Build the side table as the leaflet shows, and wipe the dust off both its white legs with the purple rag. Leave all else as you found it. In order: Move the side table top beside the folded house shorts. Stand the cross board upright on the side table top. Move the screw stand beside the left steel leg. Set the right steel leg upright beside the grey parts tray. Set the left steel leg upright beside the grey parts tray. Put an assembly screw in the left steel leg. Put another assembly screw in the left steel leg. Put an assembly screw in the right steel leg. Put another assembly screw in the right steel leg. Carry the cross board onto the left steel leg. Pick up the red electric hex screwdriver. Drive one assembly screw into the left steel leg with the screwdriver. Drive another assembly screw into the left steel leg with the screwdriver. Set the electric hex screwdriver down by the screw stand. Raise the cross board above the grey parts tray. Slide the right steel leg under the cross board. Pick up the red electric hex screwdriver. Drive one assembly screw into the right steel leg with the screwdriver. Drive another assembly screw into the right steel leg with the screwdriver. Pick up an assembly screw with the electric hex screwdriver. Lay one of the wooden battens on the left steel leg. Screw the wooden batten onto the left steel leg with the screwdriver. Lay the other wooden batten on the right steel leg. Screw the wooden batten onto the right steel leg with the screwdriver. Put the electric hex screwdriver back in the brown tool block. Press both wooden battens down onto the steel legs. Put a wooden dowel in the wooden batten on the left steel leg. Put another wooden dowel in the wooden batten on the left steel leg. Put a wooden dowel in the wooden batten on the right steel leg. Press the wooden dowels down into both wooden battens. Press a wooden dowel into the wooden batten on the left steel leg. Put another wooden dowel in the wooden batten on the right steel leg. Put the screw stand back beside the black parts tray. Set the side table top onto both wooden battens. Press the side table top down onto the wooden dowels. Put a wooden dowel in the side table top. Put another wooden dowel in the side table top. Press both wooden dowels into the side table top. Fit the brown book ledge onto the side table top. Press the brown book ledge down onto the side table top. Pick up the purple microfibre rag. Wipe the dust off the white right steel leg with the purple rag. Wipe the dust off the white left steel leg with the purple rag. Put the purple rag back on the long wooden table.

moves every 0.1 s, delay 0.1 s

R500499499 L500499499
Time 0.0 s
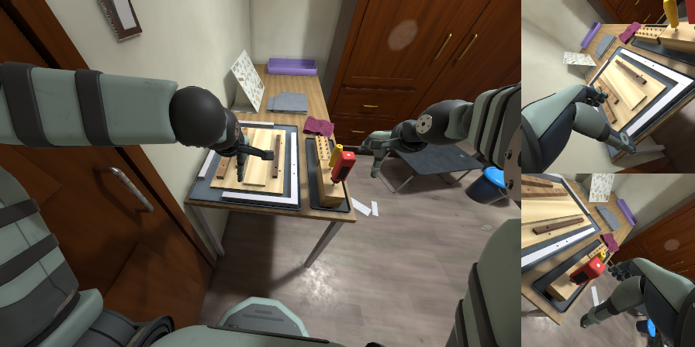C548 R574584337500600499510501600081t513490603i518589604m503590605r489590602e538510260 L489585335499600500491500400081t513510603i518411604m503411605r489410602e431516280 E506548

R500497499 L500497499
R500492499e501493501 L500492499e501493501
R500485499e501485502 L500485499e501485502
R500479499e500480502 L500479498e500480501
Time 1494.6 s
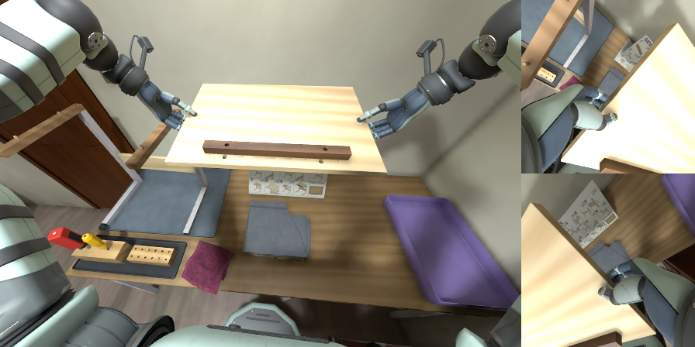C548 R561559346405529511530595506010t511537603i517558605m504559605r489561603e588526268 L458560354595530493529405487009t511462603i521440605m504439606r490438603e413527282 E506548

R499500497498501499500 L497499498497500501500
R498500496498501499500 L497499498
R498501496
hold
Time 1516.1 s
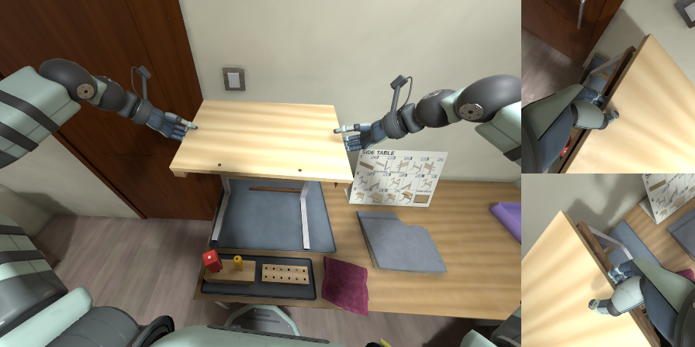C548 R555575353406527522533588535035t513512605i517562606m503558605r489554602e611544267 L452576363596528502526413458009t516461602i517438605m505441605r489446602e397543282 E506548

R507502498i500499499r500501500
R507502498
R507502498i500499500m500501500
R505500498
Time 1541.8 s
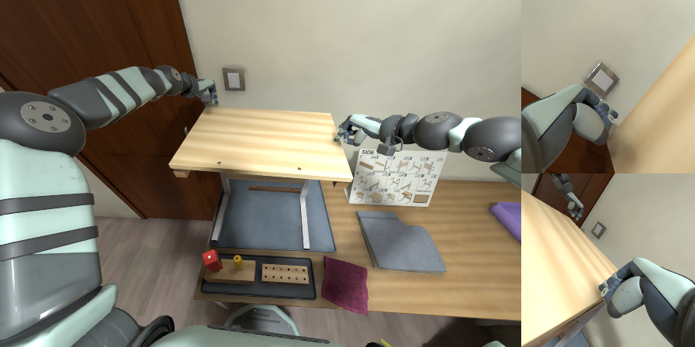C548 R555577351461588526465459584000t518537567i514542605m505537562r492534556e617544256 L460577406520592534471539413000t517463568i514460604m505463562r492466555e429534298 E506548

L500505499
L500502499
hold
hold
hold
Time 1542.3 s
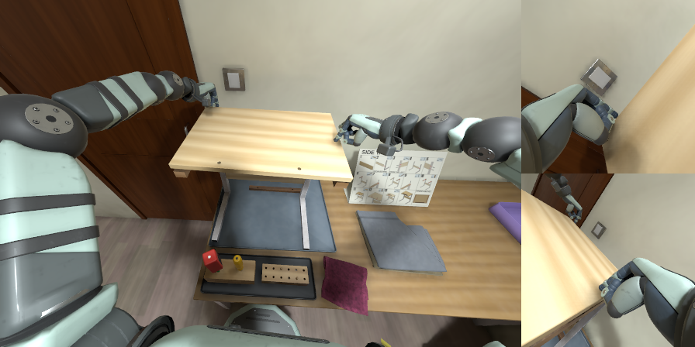C547 R555577351461588526465459584000t518537567i514542605m505537562r492534556e617544256 L460579406520592534471539412000t517463568i514460604m505463562r492466555e429534299 E506548

hold
hold
hold
L500500499
L500501498
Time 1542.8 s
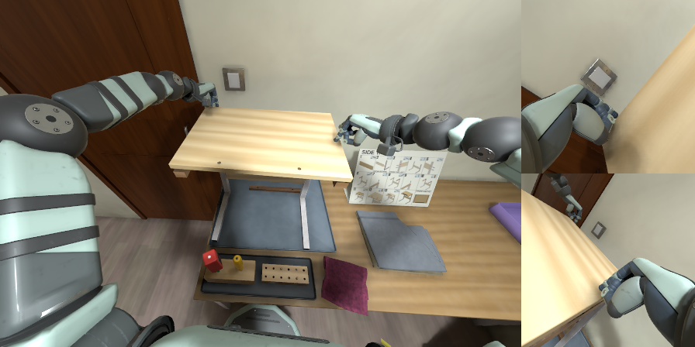C547 R555577351461588526465459584000t518537567i514542605m505537562r492534556e617544256 L460579406520592534471539412000t517463568i514460604m505463562r492466555e429534299 E506548

L500501497
L499501496
L499501496
L500501497
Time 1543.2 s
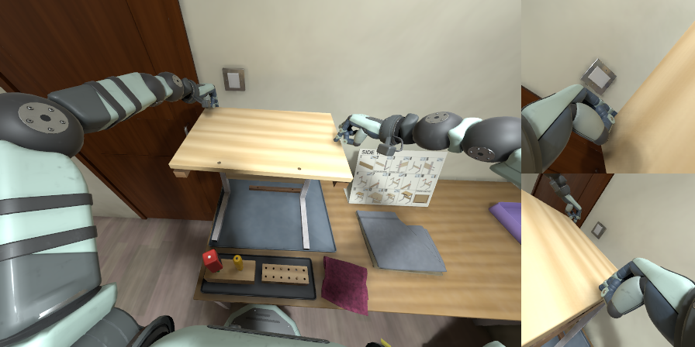C547 R555577351461588526465459584000t518537567i514543605m505537562r492534556e617544256 L460580405520592534471539412000t517463568i514460604m505463562r492466555e428533298 E506548

L500500497
L499500497
L499500496
L499500496
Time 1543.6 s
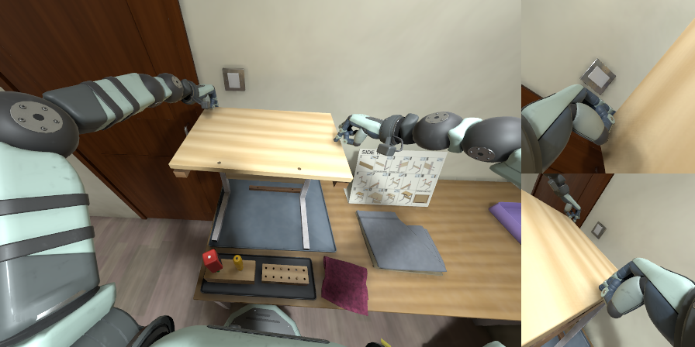C547 R555577351461588526465459584000t518537567i514542605m505537562r492534556e617544256 L460580404520592534471539412000t517463568i514459605m505463562r492466555e427533297 E506548

L500500497
L500500497
hold
hold
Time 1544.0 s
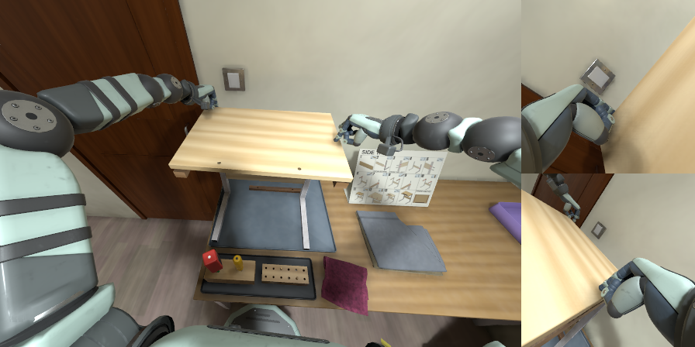C548 R555577351461588526465459584000t518537567i514542605m505537562r492534556e617544256 L460580403520592534471539412000t517463568i514457606m505463562r492466555e427532296 E506548

L500500498i501504499
hold
Li501505498
Li501506498
Ri499505501
Li501507498
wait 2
L500500497i501508497
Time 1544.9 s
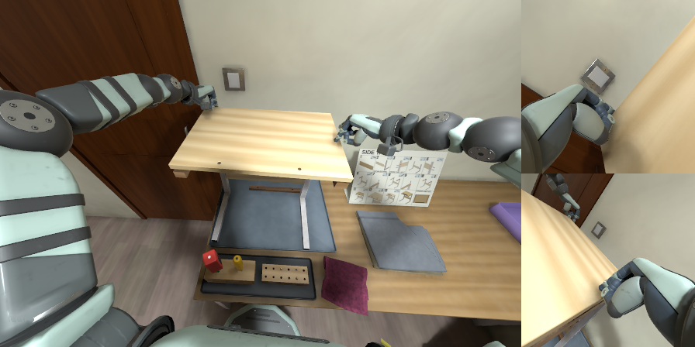C548 R555577351461588526465459584000t518537567i514542605m505537562r492534556e617544255 L460580403520592534471539412000t517463568i514457605m505463562r492466555e427532296 E506548

L500500496i501508497
L500500495i501509497
Ri499506501 L499500495i501509497
hold
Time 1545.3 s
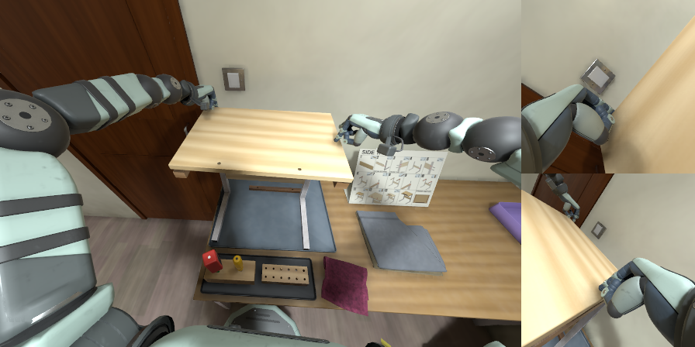C548 R555577351461588526465459584000t518537567i514542605m505537562r492534556e617544255 L460580402520592534472539413000t517463568i514456606m505463562r492466555e426531295 E506548

L500500496i502511496
Li502512496
hold
Li502513495
Ri499507501
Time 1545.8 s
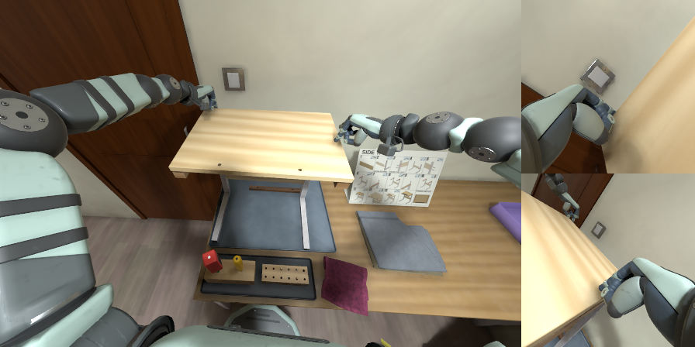C548 R555577351461588526465459584000t518537567i514542605m505537562r492534556e617544255 L460580402520592534472539412000t517463568i514459605m505463562r492466555e426531295 E506548

hold
Li502510496
hold
Li502509497
R500504499
R500501499 L501498497
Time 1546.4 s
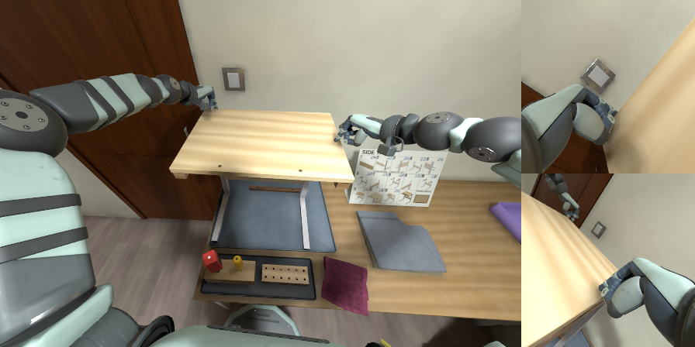C548 R556577351461588526465460584000t518537567i514542605m505537562r492534556e617544255 L459580402520592534472539412000t517463568i517460605m505463562r492466555e426531295 E506548

R500497500 L501496497i499508497
R500490505499501499500 L501490497i499509496
R501483512500502498500 L500483495500501499500i499508497
R501486521500503497500i500498499e485490521 L496481486500503498500
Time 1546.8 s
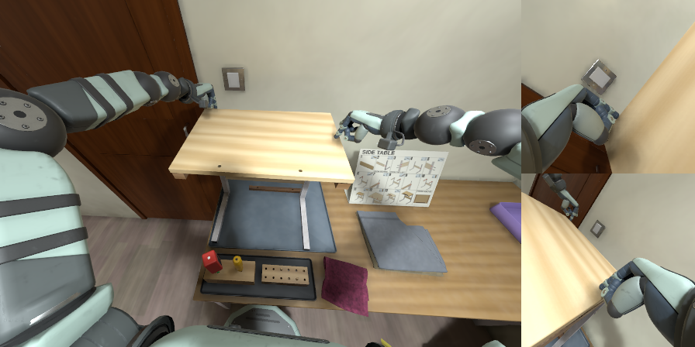C548 R556573354463589526466461585000t518537567i514545606m505537562r492534556e614541257 L459576401521592534471539412000t517463567i516466602m505463562r492466555e426530293 E506548

R501493531500504497500i501496499 L492484478499504498500i499500500e483495488
R500500535499505497500 L489491471498506497500i500498501e475496482
R500502531499504497500 L487498466497509495500e472497479
R500506520500503497500 L488501465498509495500i500498501e472499479
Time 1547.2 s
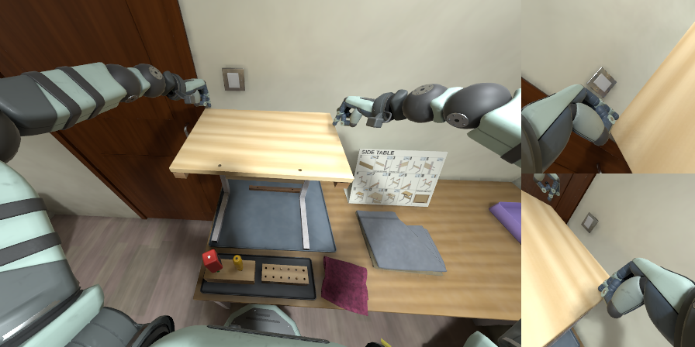C548 R557573368468591526469464588000t518537567i515540605m505537562r492534556e606538268 L456572390528591529465538414000t517463568i515463604m505463562r492466555e416527285 E506548

R501508508 L490503467498508496500i499498501
R502506501 L494505476499505497500
R502504499 L498508487499503499500i500498501
L501507496
